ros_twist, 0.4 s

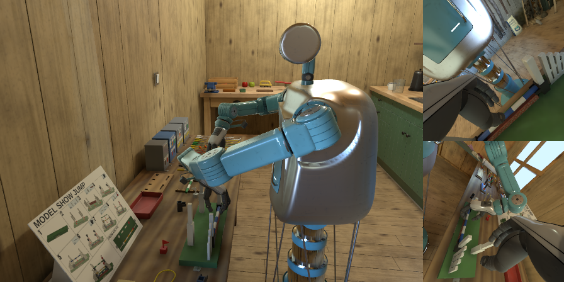R 370 -189 240, 2 2 -100, 47 88 2, 34, tips 16 22 124, 21 71 125, 4 71 125. L 351 -13 107, 0 0 -100, 100 -3 0, 25, tips 16 -27 124, 22 -67 126, 4 -67 125. Base. Camera 208 1074 725, 14 -94 -30, -99 -14 -1

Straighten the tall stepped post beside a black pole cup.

right_twist: {linear: {x: 0.000, y: 0.000, z: 0.000}, angular: {x: 0.00, y: 0.00, z: 0.00}}
right_gripper: {position: 0.069}
right_thumb: {thumb_x: -0.001, thumb_y: -0.079, thumb_z: -0.004}
right_index: {index_x: -0.014, index_y: 0.076, index_z: -0.003}
right_middle: {middle_x: 0.006, middle_y: -0.061, middle_z: -0.114}
left_twist: {linear: {x: 0.000, y: 0.000, z: 0.000}, angular: {x: 0.00, y: 0.00, z: 0.00}}
left_gripper: {position: 0.026}
left_thumb: {thumb_x: 0.000, thumb_y: 0.000, thumb_z: 0.000}
left_index: {index_x: 0.000, index_y: 0.000, index_z: 0.000}
left_middle: {middle_x: 0.000, middle_y: 0.000, middle_z: 0.000}
cmd_vel: {linear: {x: 0.000, y: 0.000}, angular: {z: 0.000}}
